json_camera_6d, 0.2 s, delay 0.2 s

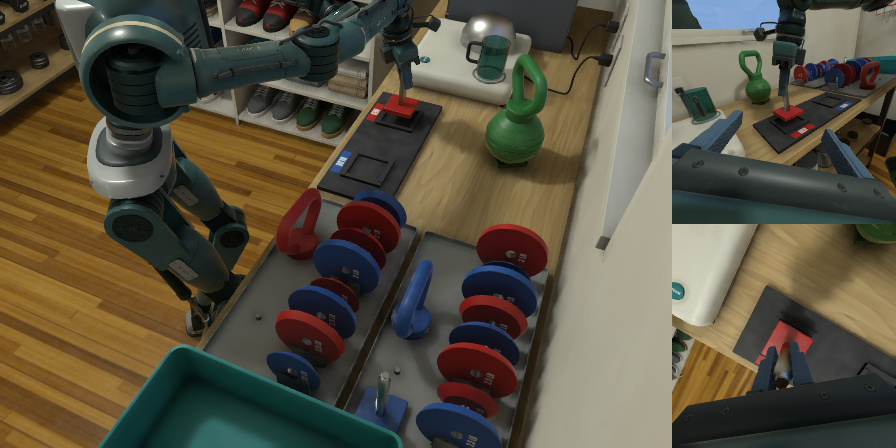R 171 -349 1367, 23 61 76, 31 69 -65, 18. L 61 -488 1485, 51 69 -52, -82 57 -6, 110. Base. Camera 1712, 0 -69 -72
{"right": {"position": [0.171, -0.349, 1.367], "rotation": [0.921, -0.388, 0.028, 0.311, 0.691, -0.653], "gripper": 0.018}, "left": {"position": [0.061, -0.488, 1.485], "rotation": [-0.255, -0.458, -0.852, -0.822, 0.566, -0.058], "gripper": 0.110}, "base": [0.000, 0.000, 0.000]}

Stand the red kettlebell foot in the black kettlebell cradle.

{"right": {"position": [0.172, -0.349, 1.364], "rotation": [0.921, -0.389, 0.027, 0.310, 0.690, -0.654], "gripper": 0.000}, "left": {"position": [0.061, -0.488, 1.484], "rotation": [-0.256, -0.458, -0.852, -0.822, 0.566, -0.057], "gripper": 0.110}, "base": [0.000, 0.000, 0.000]}
